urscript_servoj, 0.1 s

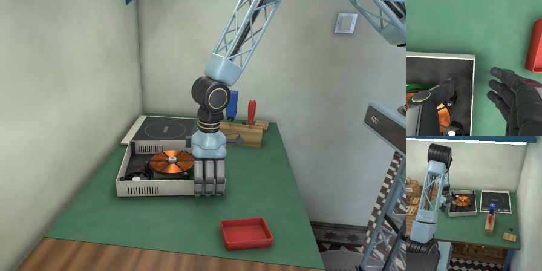R joints 13 45 19 111 -30 29 -69, 672 21 60, -1 -1 -100, -10 99 -1, 64, tips 0 -45 176, 30 42 178, 0 43 178, -30 42 178. Torso joints 561. Base. Camera 685 741 557, 0 -90 -43, -100 -2 4
servoj([0.2263, 0.7890, 0.3345, 1.9347, -0.5176, 0.5099, -1.1970])
rq_move(147)
set_thumb([0.000, -0.045, 0.176])
set_index([0.030, 0.042, 0.178])
set_middle([0.000, 0.043, 0.178])
set_ring([-0.030, 0.042, 0.178])
set_torso([0.561])
set_base([0.000, 0.000, 0.0000])

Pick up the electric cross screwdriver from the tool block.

rq_move(138)
set_thumb([0.000, -0.048, 0.176])
set_index([0.030, 0.046, 0.178])
set_middle([0.000, 0.046, 0.178])
set_ring([-0.030, 0.046, 0.178])
set_base([0.000, 0.000, 0.0002])
